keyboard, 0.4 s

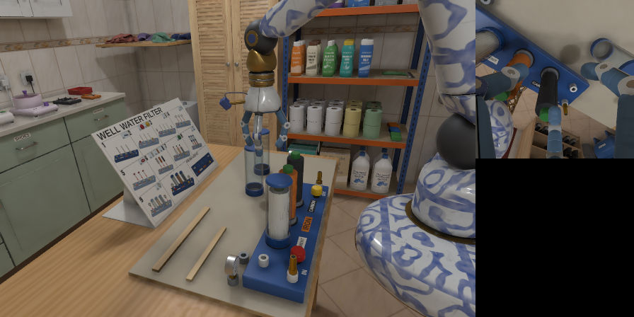R 52 281 704, 1 100 -1, 27 1 96, 68, tips 0 -42 146, 36 21 147, -36 21 147. Base. Camera 1308, -2 41 91, 100 4 0

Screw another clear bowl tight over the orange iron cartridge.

> a10 f15 w70 q33
